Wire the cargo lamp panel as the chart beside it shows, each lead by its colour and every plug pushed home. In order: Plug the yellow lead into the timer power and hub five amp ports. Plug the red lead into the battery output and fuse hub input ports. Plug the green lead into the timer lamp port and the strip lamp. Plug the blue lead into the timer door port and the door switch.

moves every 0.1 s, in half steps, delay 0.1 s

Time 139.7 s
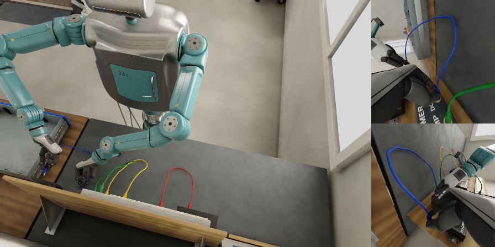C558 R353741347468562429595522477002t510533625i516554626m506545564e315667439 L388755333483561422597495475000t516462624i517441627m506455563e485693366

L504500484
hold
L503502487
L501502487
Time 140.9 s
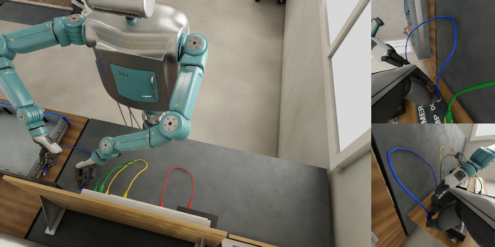C558 R353741347468562429595522477002t510533625i516554626m506545564e315667439 L388755333483561422597495475000t517462624i517441627m506455563e485693366

hold
L500500494500500500500t500492497i501509497
L500500500t500501500i500501500
L500500500i500499500
L500502500t500501500i500499500
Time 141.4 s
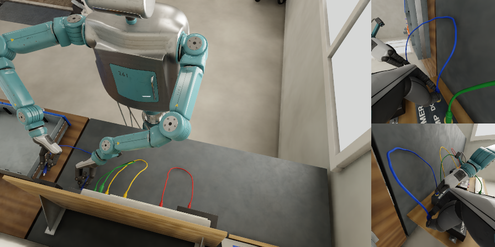C558 R353741347468562429595522477002t510533625i516554626m506545564e315667438 L388755333483561423597495475001t517463624i517440627m506455563e485693366

L500504506t500502500i500498500
L500508515t500502500i500498500
L501510520498498500500t499508500i499493499m500501504
L502510518t499508500i499495499
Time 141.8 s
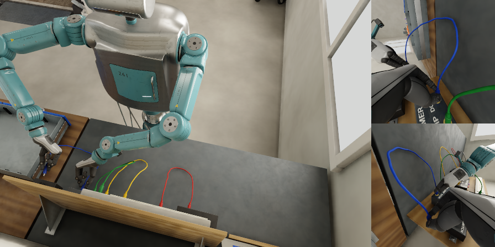C558 R353741347468562429595522477002t510533625i516554626m506545564e315667438 L388756335483561422597495475004t516466624i517437627m506455563e485695367

L501506512t499506500i499497499m500502505
Lm500500506
hold
Lm500499504
